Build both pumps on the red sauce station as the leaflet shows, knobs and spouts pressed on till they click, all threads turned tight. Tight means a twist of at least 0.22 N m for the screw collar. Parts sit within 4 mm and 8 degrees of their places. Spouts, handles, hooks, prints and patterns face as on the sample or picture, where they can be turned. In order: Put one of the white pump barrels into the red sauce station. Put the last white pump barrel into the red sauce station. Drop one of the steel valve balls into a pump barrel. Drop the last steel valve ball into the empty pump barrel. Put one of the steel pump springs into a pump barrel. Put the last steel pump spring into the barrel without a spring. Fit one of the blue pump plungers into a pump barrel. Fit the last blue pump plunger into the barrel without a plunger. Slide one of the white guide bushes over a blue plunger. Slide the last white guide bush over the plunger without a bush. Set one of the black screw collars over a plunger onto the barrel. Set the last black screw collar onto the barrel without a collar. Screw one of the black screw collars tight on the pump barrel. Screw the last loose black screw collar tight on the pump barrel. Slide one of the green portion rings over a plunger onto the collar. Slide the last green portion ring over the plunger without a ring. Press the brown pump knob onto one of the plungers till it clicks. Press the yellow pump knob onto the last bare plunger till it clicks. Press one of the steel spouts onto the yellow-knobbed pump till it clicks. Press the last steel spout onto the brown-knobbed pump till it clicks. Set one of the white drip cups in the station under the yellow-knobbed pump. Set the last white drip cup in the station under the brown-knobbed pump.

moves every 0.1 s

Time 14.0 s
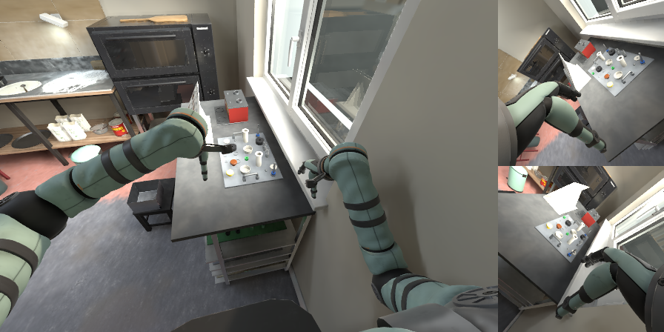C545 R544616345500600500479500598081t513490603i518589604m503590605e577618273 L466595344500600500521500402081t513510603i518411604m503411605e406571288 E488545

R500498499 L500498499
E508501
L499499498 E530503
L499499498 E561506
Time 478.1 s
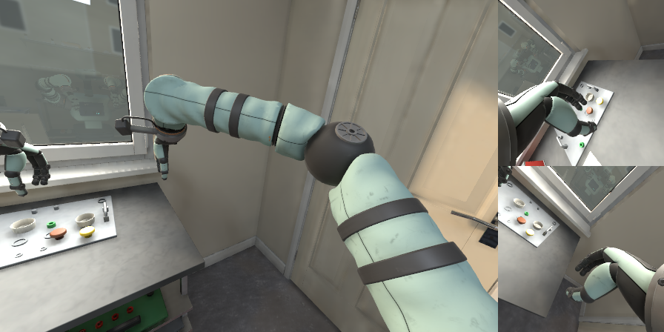C520 R452550357500600500458500591034t513517604i520562605m505563605e533516311 L392556338500600500525500403034t513484605i520438605m505437605e405527243 E468510

B560491532
B561491533
B561491533
B560491532
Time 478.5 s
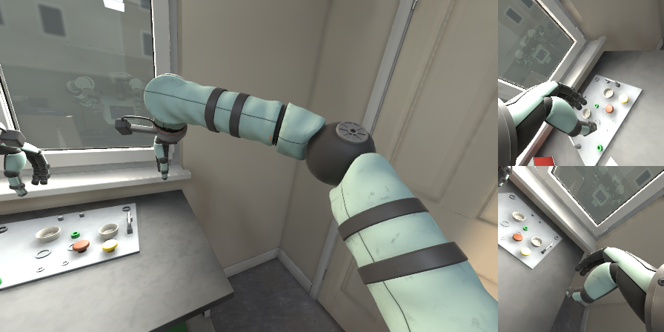C520 R453550356500600500458500591034t513517604i520562605m505563605e536516307 L393556337500600500525500403034t513484605i520438605m505437605e406527240 E468510

B558492531
B556492530
B554492529
B550492527
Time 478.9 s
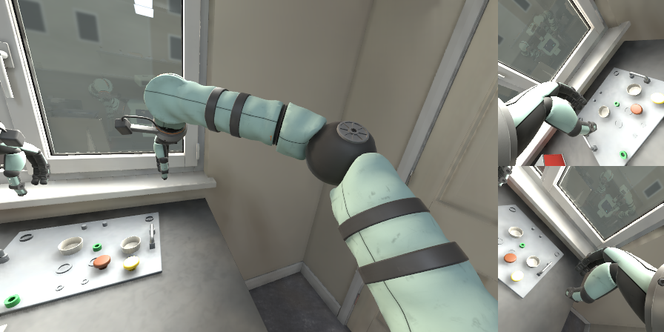C520 R453550356500600500458500591034t513517604i520562605m505563605e536516307 L393556337500600500525500403034t513484605i520438605m505437605e406527240 E468510

B546493525
B542493523
B537494520
B532495517
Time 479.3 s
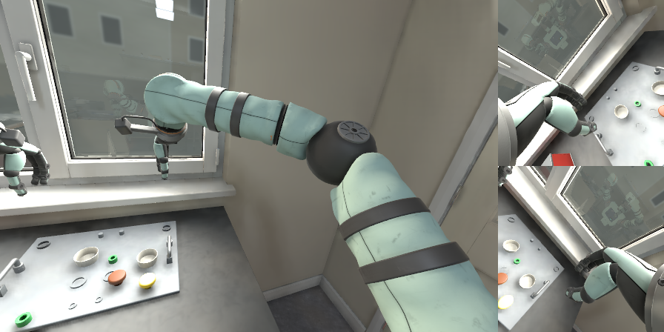C520 R453550356500600500458500591034t513517604i520562605m505563605e535516308 L393556337500600500525500403034t513484605i520438605m505437605e406527240 E468510

B526496513
B519497510
B512498507
B506499504
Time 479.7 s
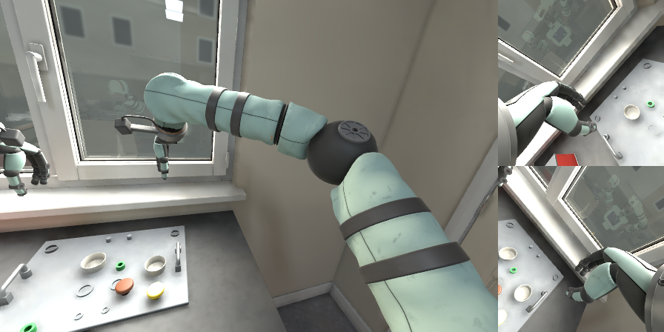C520 R453550356500600500458500591034t513517604i520562605m505563605e535516309 L393556337500600500525500403034t513484605i520438605m505437605e405526241 E468510

hold
hold
hold
hold
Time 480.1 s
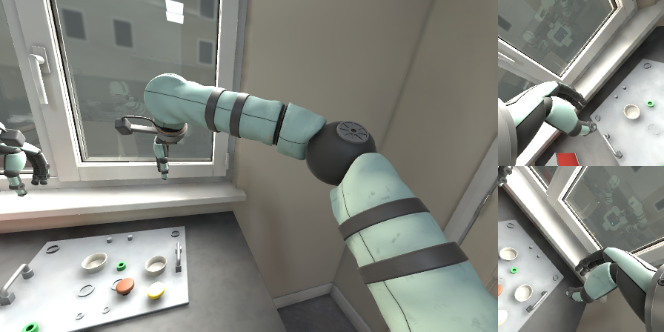C520 R453550356500600500458500591034t513517604i520562605m505563605e533516311 L393556337500600500525500403034t513484605i520438605m505437605e404527242 E468510

hold
hold
hold
R501498498
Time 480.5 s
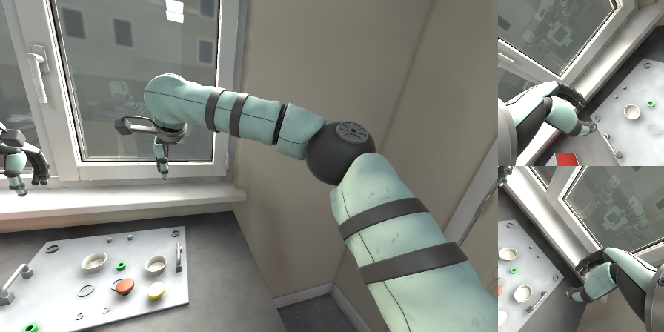C520 R453550356500600500458500591034t513517604i520562605m505563605e534516311 L393556337500600500525500403034t513484605i520438605m505437605e405527242 E468510

E509505
E534516
E567532
E599547
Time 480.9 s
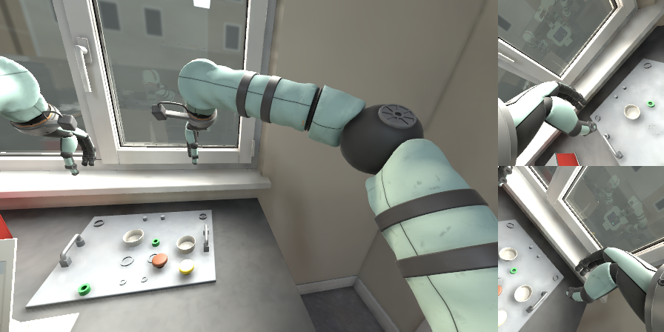C526 R475547362500600500473500596034t513517604i520562605m505563605e548514304 L413554354500600500508500400034t513484605i520438605m505437605e409524258 E478515

L501499498 E618556
E622558
E609552
E581538
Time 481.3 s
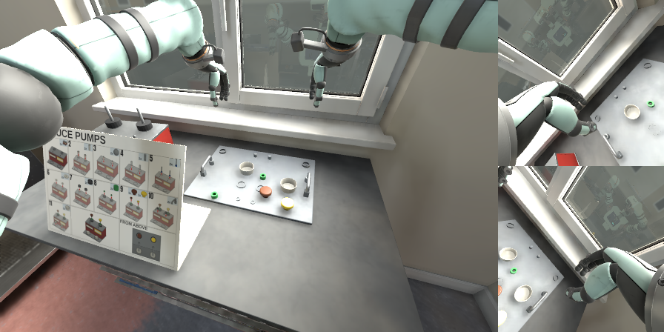C540 R544540358500600500522500598034t513517604i520562605m505563605e580507273 L485547380500600500461500408034t513484605i520438605m505437605e436517297 E507529

hold
hold
hold
hold
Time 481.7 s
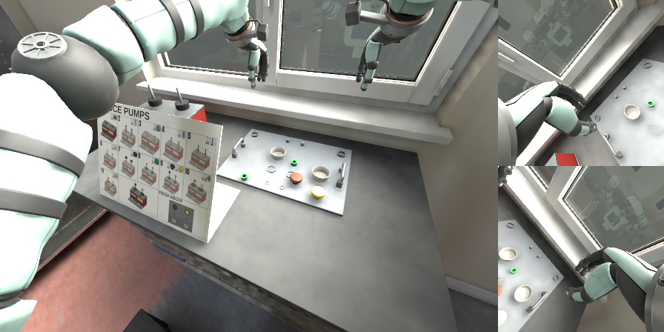C543 R558539353500600500532500595034t513517604i520562605m505563605e585505264 L502546381500600500451500413034t513484605i520438605m505437605e445516304 E513531

hold
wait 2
L510505495500498500500
L523513491500495500500
L534520488500492500500
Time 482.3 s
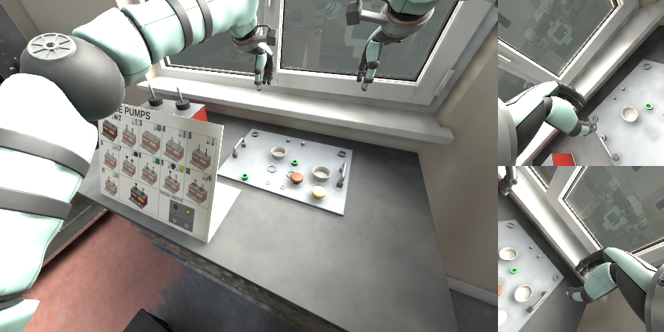C543 R558539353500600500532500595034t513517604i520562605m505563605e585505264 L507549379500600500454500411034t513484605i520438605m505437605e448517304 E513531

L540525487500490500500
L539533487500489500500
L534539488501488500500
L526545490501488500500e528517498
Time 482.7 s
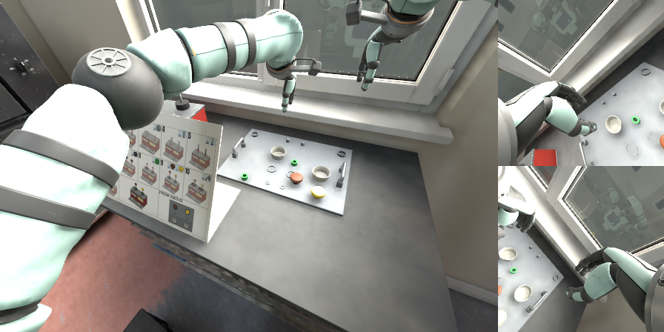C543 R558539353500600500532500595034t513517604i520562605m505563605e585505264 L523564375500600500470500405034t513484605i520437605m505437605e459521303 E513531

L519548492500488500500e527520497
L514550494500489499500
L510551495500490499500
L506552496500491500500
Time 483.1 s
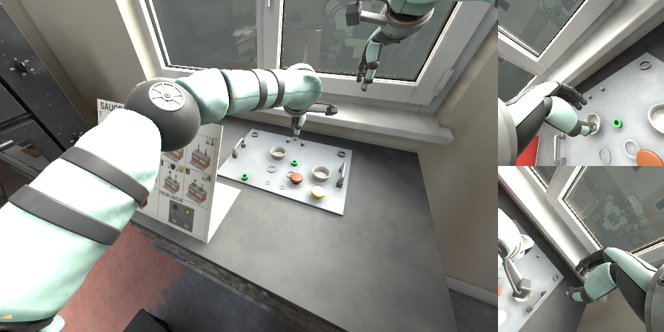C543 R558539353500600500532500595034t513517604i520562605m505563605e585506264 L530584373500600500485500401034t513484605i520437605m505437605e469530303 E513531

L503550497501491500500
L501541497501493500500
L500529498500495500500
L499514498
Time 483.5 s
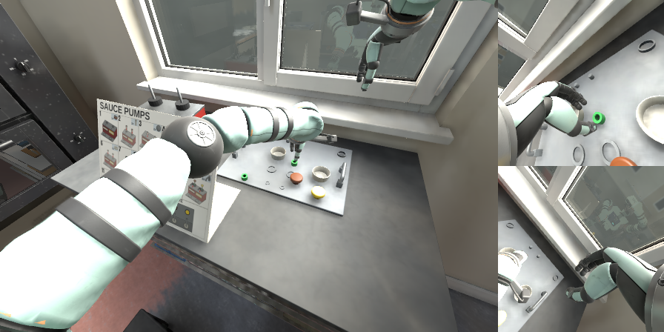C543 R558539353500600500532500595034t513517604i520562605m505563605e585505264 L532606372500600500498500400034t513484605i520437605m505437605e475543302 E513531

hold
hold
L498498498
hold
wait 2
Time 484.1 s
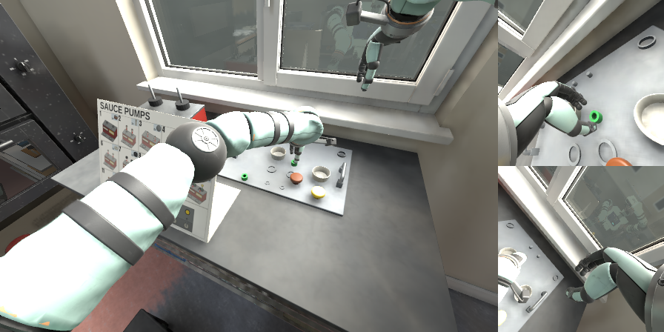C543 R558539353500600500532500595034t513517604i520562605m505563605e585506264 L532607372500600500498500400034t513484605i520437605m505437605e475543302 E513531

hold
hold
L499506499
L499514499
L499514498
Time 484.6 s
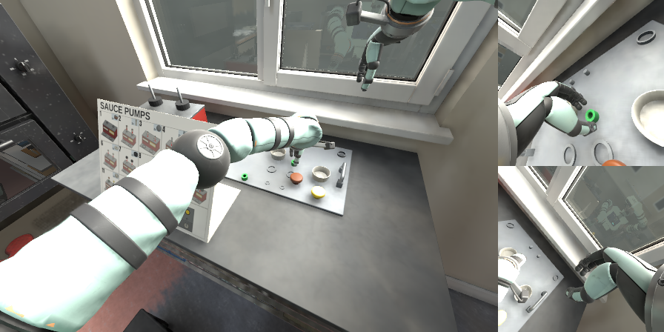C543 R558539353500600500532500595034t513517604i520562605m505563605e585506264 L532610373500600500498500400034t513484605i520437605m505437605e476546301 E513531

L499511498t500496500i500503500m500502500
Lt500494500i500505500m500505500
L498500498501499500500t500494500i500505500
R499498498 L498498498501500500500t500494500i500505500m500505500
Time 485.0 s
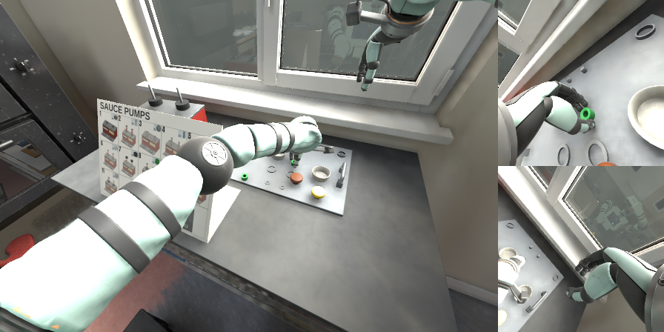C543 R558539353500600500532500595034t513517604i520562605m505563605e585506264 L533614373500600500499500400024t513479605i520442605m505442605e477549301 E513531

L498498497500501500500t500495500i500505500m500505500
Lt500495500i500505500m500505500
Lt500495500i500506500m500505500
Lt500500499i500501500m500505500
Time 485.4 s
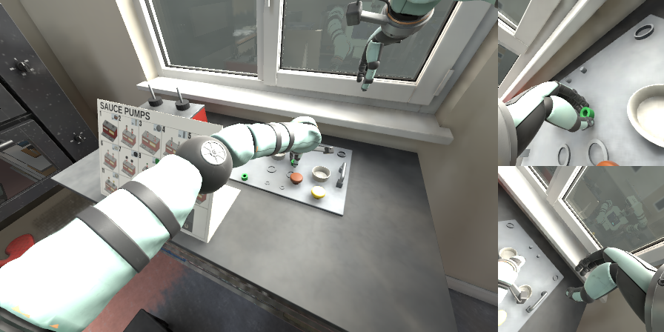C543 R558539353500600500532500595034t513517604i520562605m505563605e585505264 L533613373500600500498500400016t513475605i520446606m505446605e477549301 E513531

Lt500496499i500502499m500501500
Lt501491497i499504498m500502498
Lt501485496i499506498m500503498
L498496498t501488497
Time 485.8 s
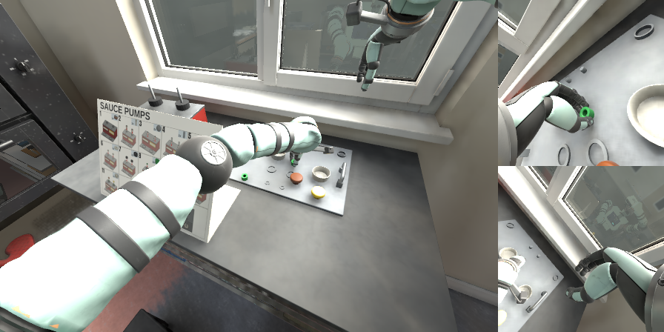C543 R558539353500600500532500595034t513517604i520562605m505563605e585506264 L533613372500600500498500400014t512474604i520446605m505447605e477549301 E513531

L498486498
L498473498t501490497e499484501
L498460498e497476500
L496451498e495474501
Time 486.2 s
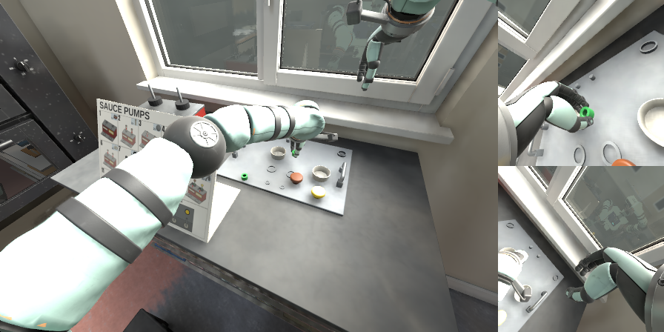C543 R558539353500600500532500595034t513517604i520562605m505563605e585505264 L532600373500600500498500400014t512474604i520446605m505447605e475541301 E513531

L494446499e494474500
L492447500e494476498
L489448501
R498500499 L486448502
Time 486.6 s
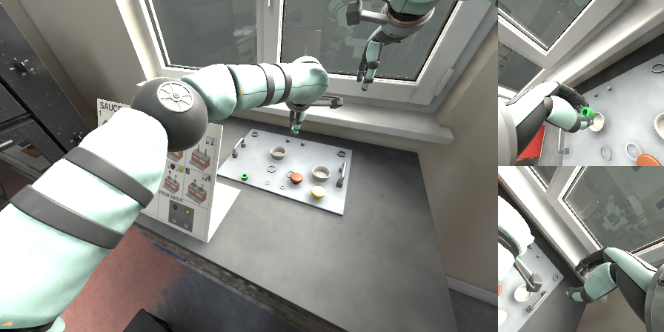C543 R558539353500600500532500595034t513517604i520562605m505563605e585505264 L530580373500600500498500400014t512474604i520446605m505447605e471528301 E513531

R490508499500497500500 L481450503500499500500
R480517500500494500500 L476453504
R470526501500492500500 L471457506500499500500
R463533502500491500500 L468463508
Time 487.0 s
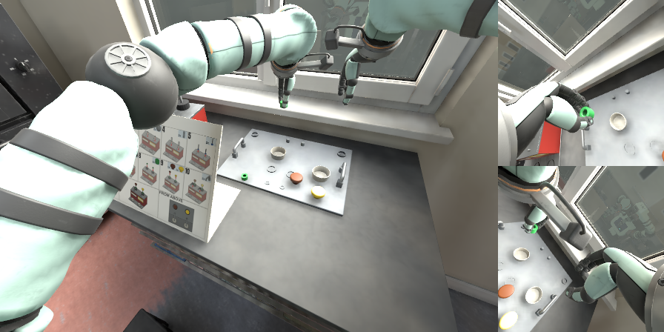C543 R550547354500600500525500597034t513517604i520562605m505563605e584508267 L520560376500600500499500400014t512474604i520446605m505447605e464519301 E513531

R460535502500490500500 L470472507
R460536502500489500500 L477481505
R460536501500489500500 L487490502500499500500
R461536501501489501500 Lt502490497
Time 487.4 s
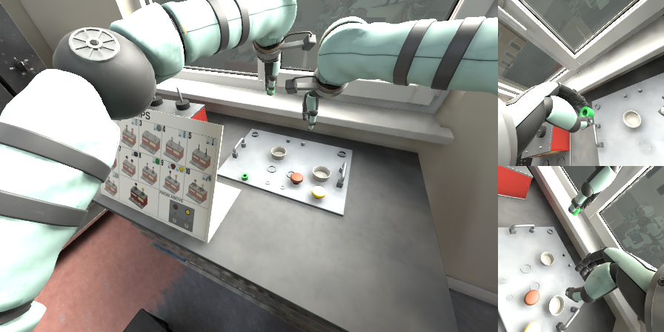C543 R533563355501600499509501600034t513517604i520562605m505563605e579515273 L511552379500600500500500400014t512474604i520446605m505447605e458515301 E513531

R461536501501489501500e481521515
R462536501500489500500e478523515
R461535502500489500500e476527515
R460535502500489501500e475528513
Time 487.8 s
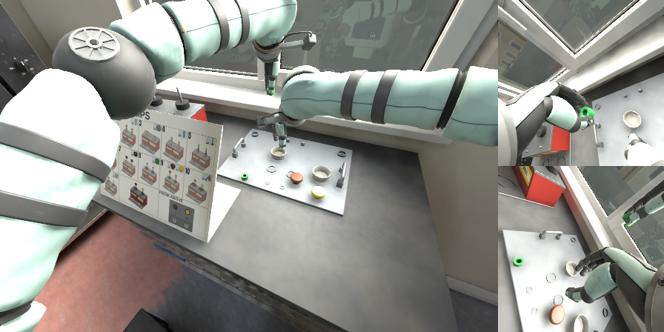C543 R513582356500600499490501599034t513517604i520562605m505563605e569525280 L510552379500600500500500400014t513474604i520446605m505447605e458515301 E513531

R461536501501490501500e473529512
R462536501501490500500e471531510
R462536502501489500500e468534508 Li499507498m500505498
R463534502501490501500e467535505 Lt502489497
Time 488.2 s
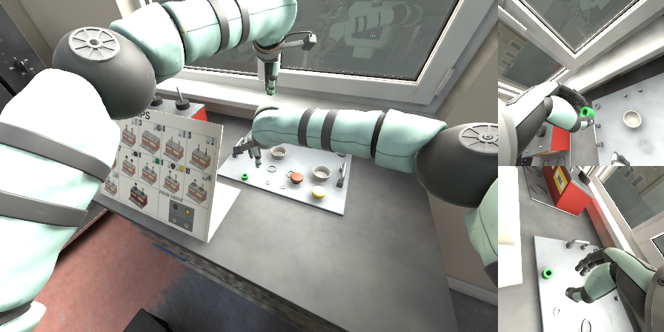C543 R496599358500600500474500597034t513517604i520562605m505563605e557537284 L510552379500600500500500400014t513474604i520446605m506447605e458515301 E513531

R470527501500492501500e470529502
R479520500500494500500
R489510499501497500500 Lt501488497
hold
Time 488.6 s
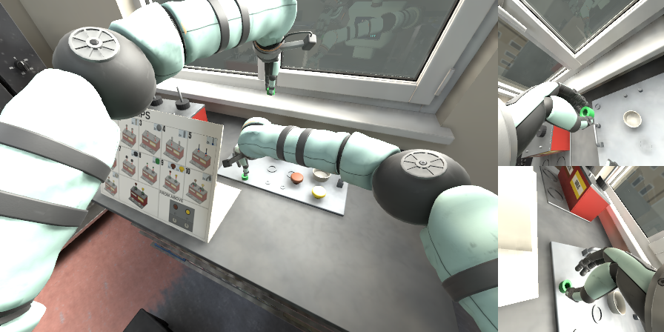C543 R489606358500600499467501594034t513517604i520562605m505563605e547546284 L511552379500600500500500400014t513474604i521446605m506447605e459515301 E513531

Lt501488496i498508498
R501498498 Lm499505498
hold
hold
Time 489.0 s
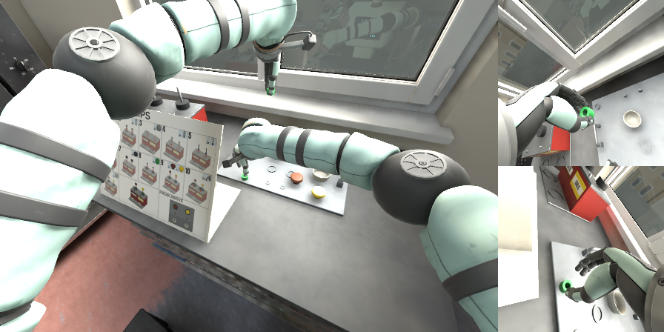C543 R488606358500600500467500594034t513517604i520562605m505563605e547546284 L510552379500600500500500400014t513474604i520446606m505447605e458515301 E513531

R501498498 Lt502487496
L501499497
hold
R501498498
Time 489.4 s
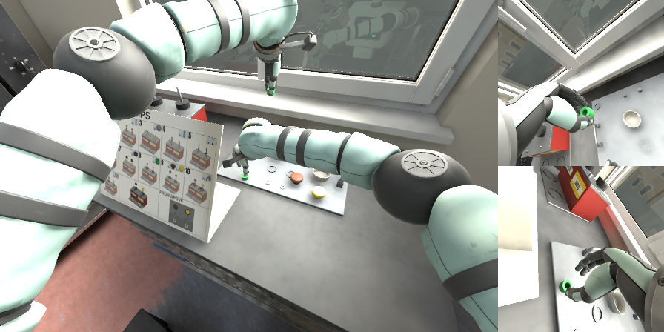C543 R488606358500600500467500594034t513517604i520562605m505563605e547546284 L511552379500600500500500400014t513473604i520446606m505447605e458515301 E513531

L500498498
R501498498
R501502497
R501510496
R501514496
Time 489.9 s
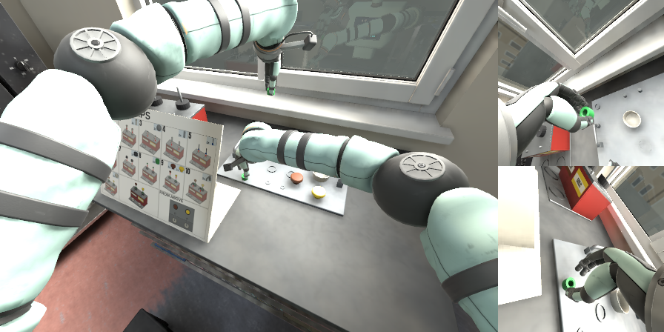C543 R489609358500600500467500594034t513517604i520562605m505563605e548547284 L511552379500600500500500400014t513473604i520446606m505447605e459515301 E513531

R501513497
R501508497500499500500t500504500i500495500m500495500
hold
R501499498t500504500i500495500m500495500 Lt500487496i499509497m500505498
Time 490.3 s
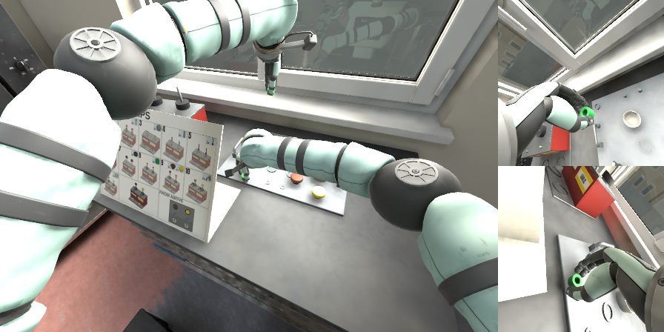C543 R489613357500600500466500594027t513520604i520558605m505559605e548550284 L511552379500600500500500400014t513473604i520446606m505447605e459515301 E513531

R501498499500501500500t500504500i500495500m500495500
R500498498i500495500m500495500
R500498498t500503500i500495500m500495500
Rt500504500i500495500m500495500
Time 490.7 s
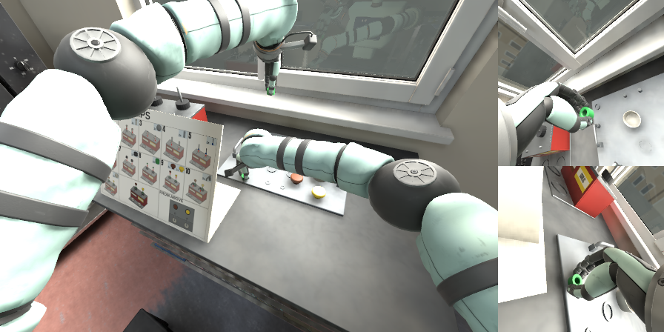C543 R489613357500600499467501594018t513523604i520553605m505553605e547550284 L511552379500600500500500400014t512473604i520447605m505447605e459515301 E513531

Ri500495500m500495500
Rt500499500i500495500m500500499
Rt500502500i500499500m500498499
Rt500508498i500498499m500496498
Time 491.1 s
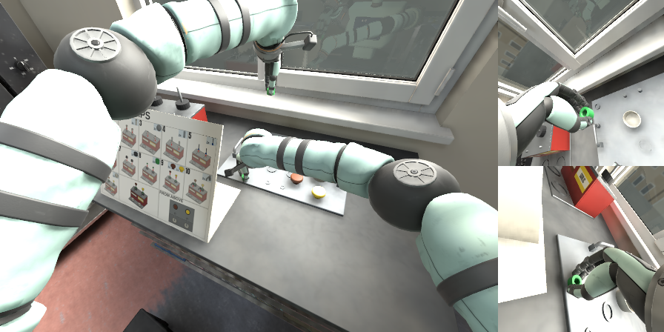C543 R489613357500600499467501594017t513522605i520550606m506552605e547550284 L511552379500600500500500400014t512473604i520447605m505447605e459515301 E513531

R501492498t501514496i499496498m500494498
R501480498t501511497i499496498
R508472496
R520470493500502500500i499495499m499494498
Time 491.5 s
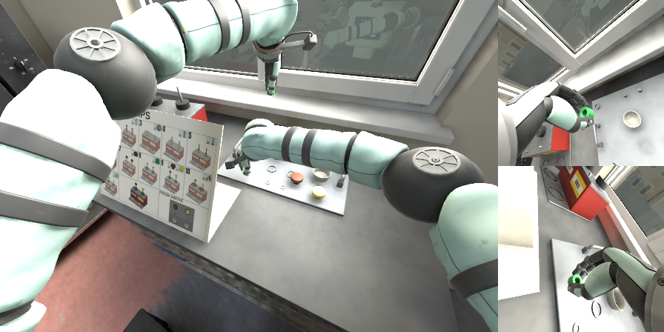C543 R491605356500600500468500595015t513524604i520550605m506552605e550545284 L511552379500600500500500400014t512473604i520447605m505447605e459515301 E513531

R533471491500506500500t500511498m499493498
R544476489500510500500t500512496i499494498e538473495 Lt503487497
R547479482500513500500t501514496m500492497e539470491
R542479472500516500500e536467487
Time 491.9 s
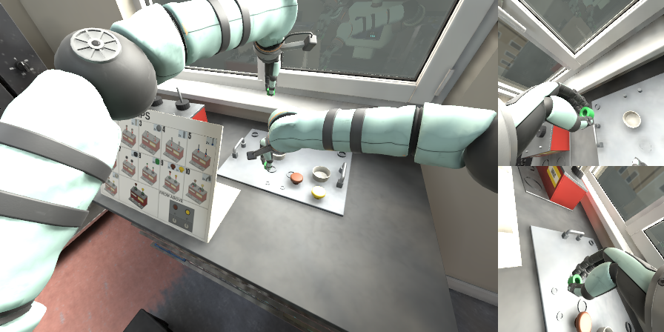C543 R507596352500600500480499598014t513524604i520549605m505552606e567532282 L511552379500600500500500400014t513474605i520447605m505448605e458515301 E513531

R530479461499516500500i499494498
R516480453499515500500
R504481449499513499500
R496482448499511499500
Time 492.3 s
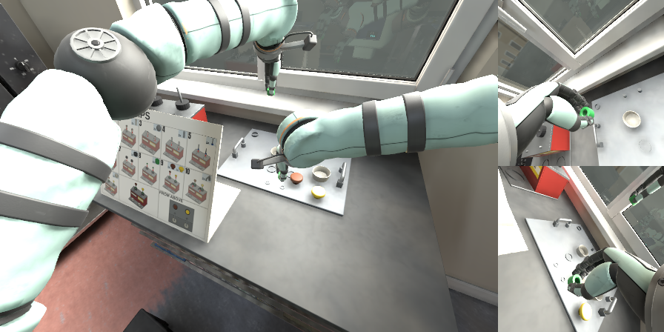C543 R515587331499600501504499600014t513524604i520549605m506552606e576517275 L511552379500600500500500400014t513474605i520447605m505448605e458515301 E513531

R492484454499509499500
R492488463499507499500 Lt501486495
R494493476499504500500
R497497489499502500500
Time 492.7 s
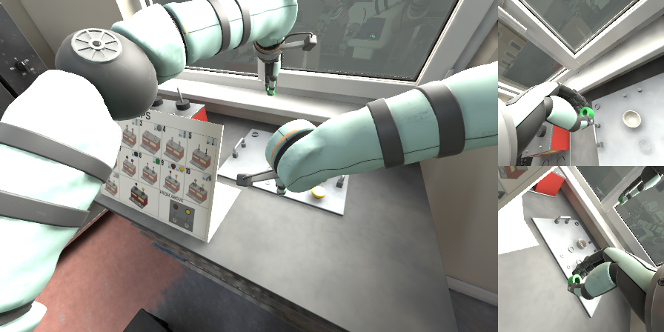C543 R512583317499600501513499599014t513524604i520549605m506552606e574507271 L511552379500600500500500400014t513473605i520447605m505448605e459516301 E513531

hold
hold
hold
hold
hold
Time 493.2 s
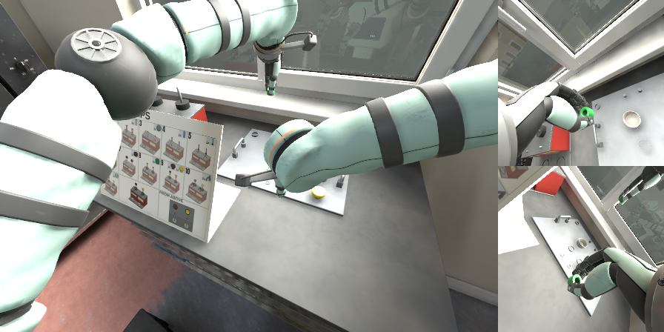C543 R512583317500600500513500599014t513524604i520549605m506552606e573507271 L511552379500600500500500400014t513473605i520447605m505448605e459515301 E513531

R499498499 L499498497
hold
hold
hold
B498500499
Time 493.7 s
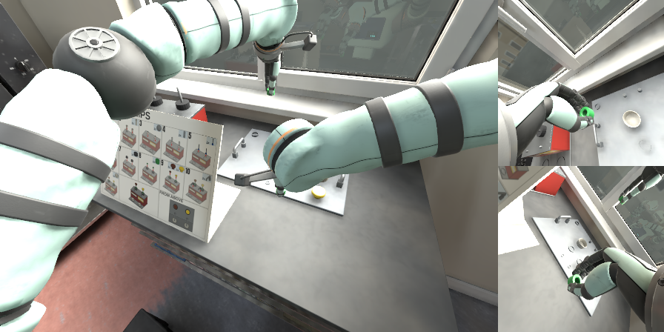C543 R512583317500600500513500599014t513524604i520549605m506552606e573507271 L511552379500600500500500400014t513473605i520447605m505448605e458515301 E513531

B492502496
B483504492
B474506487
B466507483
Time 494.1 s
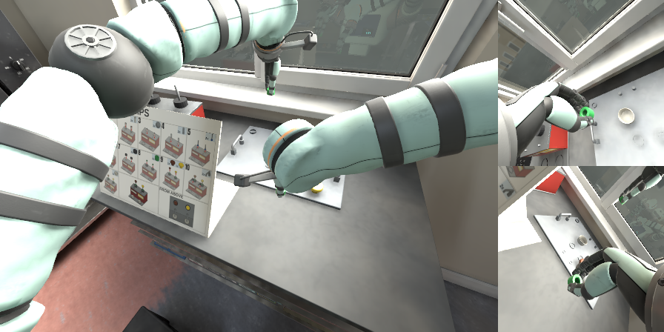C543 R512583316500600500513500599014t513524604i520549605m506552606e572506269 L511552378500600500500500400014t513473605i520447605m505448605e457514299 E513531

B459509479
B452511476
B447512473
B442513471
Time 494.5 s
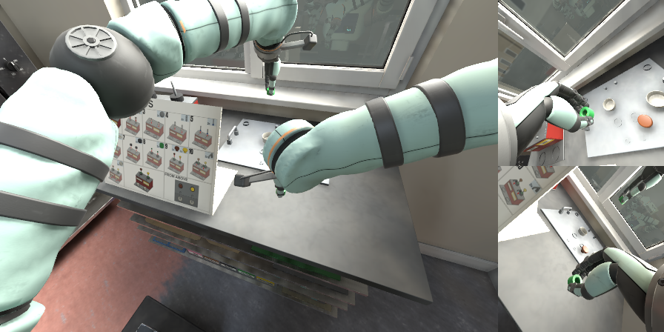C543 R512583317500600500513500599014t513524604i520549605m506552606e572507266 L511552378500600500500500400014t513473605i520447605m505448605e457515298 E513531

B438515469
B435516468
B433516467
B433516467
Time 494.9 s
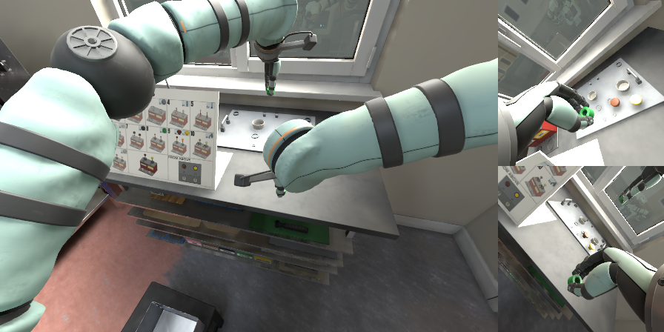C543 R512583317500600500513500599014t513524604i520549605m506552606e572507266 L511551379500600500500500400014t513473605i520447605m505448605e457515298 E513531

L499499499 B434515467
B436515468
B440514469
B445513472
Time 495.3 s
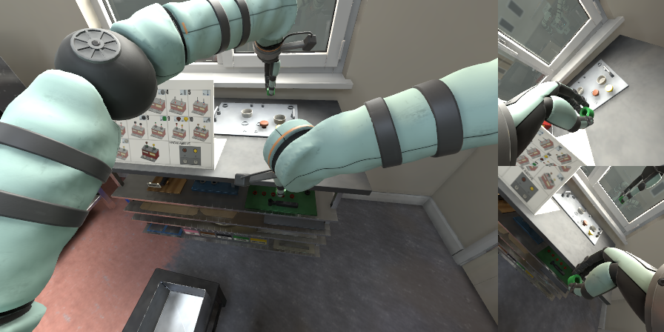C543 R512583318500600500513500599014t513524604i520549605m506552606e573507272 L511551379500600500500500400014t513473605i520447605m505448605e458516302 E513531

B449512475
B456510478
B463508481
B471507485
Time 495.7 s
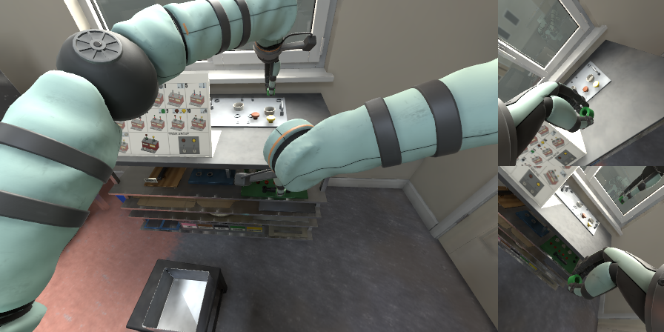C543 R512583318500600500513500599014t513524604i520549605m506552606e573507272 L511551379500600500500500400014t513473605i520447605m505448605e459516302 E513531

B479505489
B488503494
B495501498
B497504497
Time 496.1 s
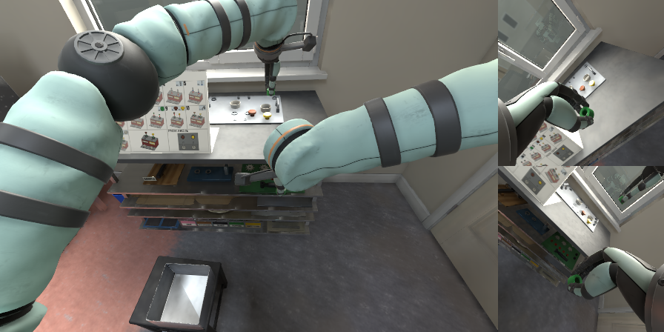C543 R512583318500600500513500599014t513524604i520549605m506552606e573508272 L511552380500600500500500400014t513473605i520447605m505448605e459516302 E513531

B494510493
B490516488
B486522483
B482529479
